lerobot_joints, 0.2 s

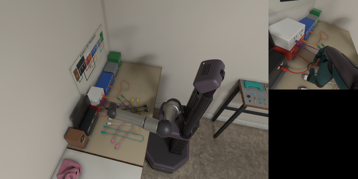R joints -78 59 -80 95 20 57 101, 551 113 110, 37 0 -93, 0 -100 0, 11, tips 18 29 106, 18 65 108, 7 44 74, -10 40 66, -21 39 60. Torso joints 587. Base. Camera 195 730 1220, 15 -61 -78, -97 -23 0
{"j1.pos": -78.0, "j2.pos": 58.9, "j3.pos": -80.5, "j4.pos": 95.1, "j5.pos": 20.2, "j6.pos": 57.3, "j7.pos": 101.0, "grip.pos": 11, "thumb_x.pos": 17.8, "thumb_y.pos": 28.7, "thumb_z.pos": 106.1, "index_x.pos": 17.6, "index_y.pos": 65.2, "index_z.pos": 108.0, "middle_x.pos": 6.5, "middle_y.pos": 43.7, "middle_z.pos": 73.9, "ring_x.pos": -10.1, "ring_y.pos": 40.5, "ring_z.pos": 66.2, "little_x.pos": -21.4, "little_y.pos": 38.8, "little_z.pos": 59.6, "t1.pos": 586.8, "forward.pos": 0.0, "left.pos": 0.0, "turn_left.pos": 0.0}

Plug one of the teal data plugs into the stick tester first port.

{"j1.pos": -80.8, "j2.pos": 64.2, "j3.pos": -77.1, "j4.pos": 92.0, "j5.pos": 22.8, "j6.pos": 59.8, "j7.pos": 107.7, "grip.pos": 11, "thumb_x.pos": 17.9, "thumb_y.pos": 28.5, "thumb_z.pos": 106.1, "index_x.pos": 17.5, "index_y.pos": 65.3, "index_z.pos": 107.9, "middle_x.pos": 6.5, "middle_y.pos": 44.0, "middle_z.pos": 73.1, "ring_x.pos": -10.2, "ring_y.pos": 40.2, "ring_z.pos": 65.4, "little_x.pos": -21.0, "little_y.pos": 38.9, "little_z.pos": 59.0, "t1.pos": 586.8, "forward.pos": -0.1, "left.pos": -0.1, "turn_left.pos": 0.0}
